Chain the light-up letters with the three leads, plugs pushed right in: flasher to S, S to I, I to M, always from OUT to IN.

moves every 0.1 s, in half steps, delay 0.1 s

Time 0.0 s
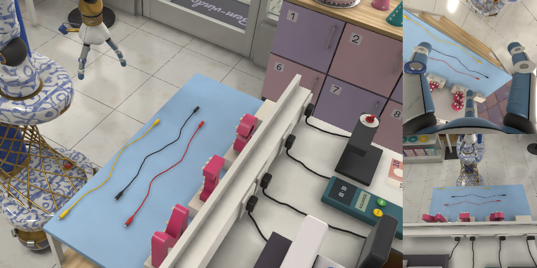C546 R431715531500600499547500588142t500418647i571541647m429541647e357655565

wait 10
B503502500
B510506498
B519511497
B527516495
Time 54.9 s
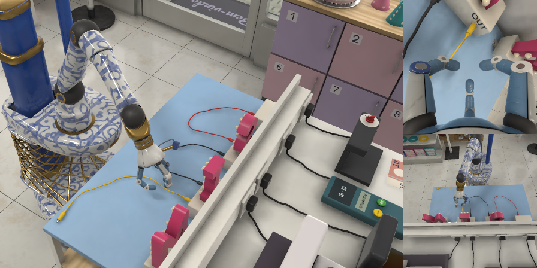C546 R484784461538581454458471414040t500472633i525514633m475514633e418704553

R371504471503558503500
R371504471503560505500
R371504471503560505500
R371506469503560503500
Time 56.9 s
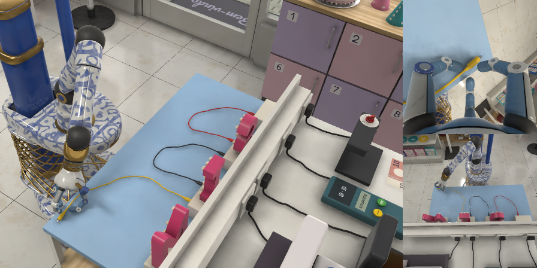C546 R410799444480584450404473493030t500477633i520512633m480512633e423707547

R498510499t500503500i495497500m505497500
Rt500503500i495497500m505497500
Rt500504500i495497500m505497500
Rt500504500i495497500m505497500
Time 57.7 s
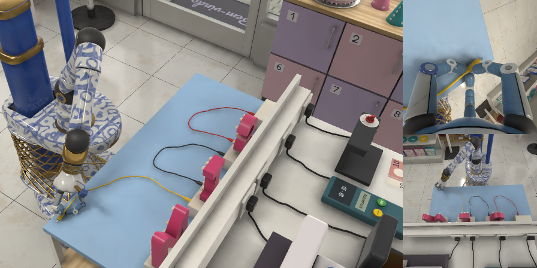C546 R409801444480584449404473493010t500485633i512507633m490505633e424708546

R502492501t500505500m500500499
R500480500t500501499i498499500m503498498
R500468500t500503497i495497498m506496495
R500462500t500504496i493496496m508494494
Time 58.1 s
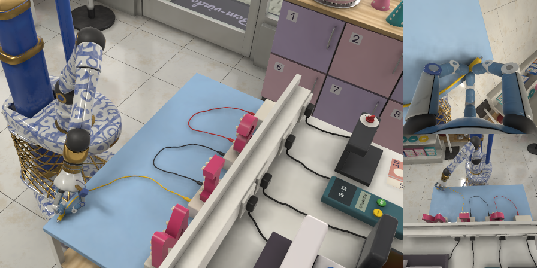C546 R409799444480584449404473493007t500489633i512507632m492506634e423707547

R501464498m508494494
R498472499t500506496i495497497m509494493
R500486500
R502494501t500504498i499500500m506495495
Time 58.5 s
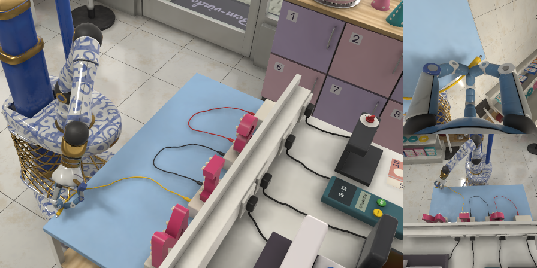C546 R409792444480584449404473493002t500489632i507504629m493505633e421706549

Ri499500500
hold
R503498499500498500500t500505497i498499499m508494494
R516494497500490500500t500507495i496498497m510493492
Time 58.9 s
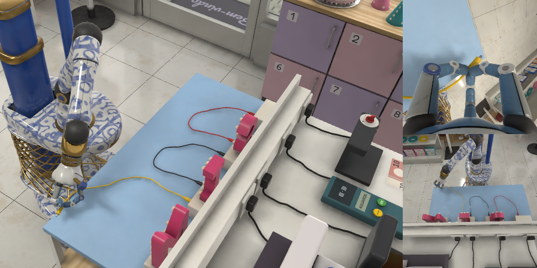C546 R409792444480584449404473493002t500489633i507504630m493505633e421705550

R535486495498478499500i495498497
R558480489497462501500
R576474485497450501500i495498497
R588476482498444499500t500507495m511492491
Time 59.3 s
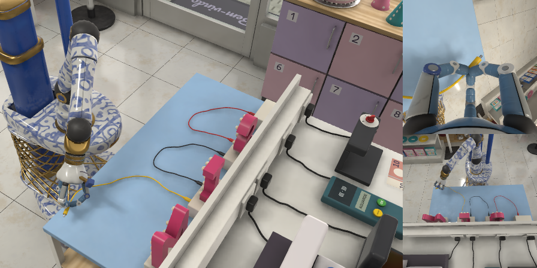C546 R417789442488583446407472478001t500490632i507503629m494506634e418704550

R594480482496440499500t500508495i494497496m512491490
R598488481496438499500t500509494i493496495m513490489
R598492481497438497500t500510493i492496494m514490488
R599500479497438497500
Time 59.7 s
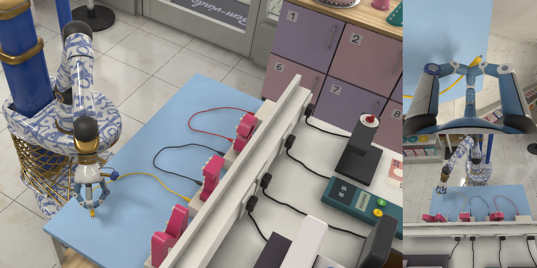C546 R437785438510582444424471442001t500490633i506503629m494506634e413704547

R599506479497436497500
R599516479497436495500
R598522477497438495500
R597528472497448495500
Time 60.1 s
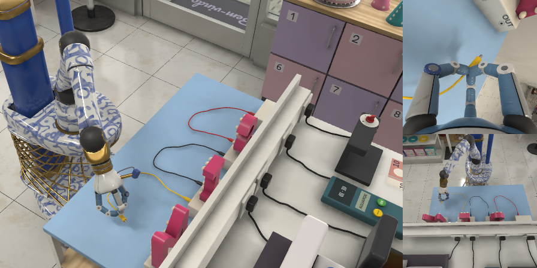C546 R458787434534582453456470415001t500490633i506502629m494506634e413708536

R592534469499460496500
R575534469499478496500
R553530473
R530516486499498497500
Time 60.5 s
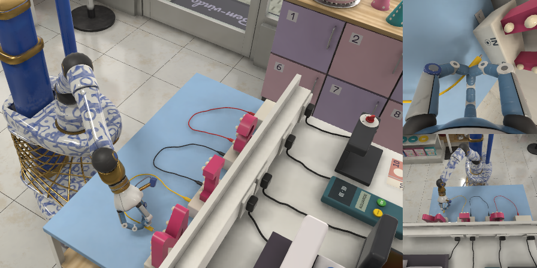C546 R477793428547581465481470406001t500490633i506502629m494506634e417717522

R510506495
hold
hold
R500502500
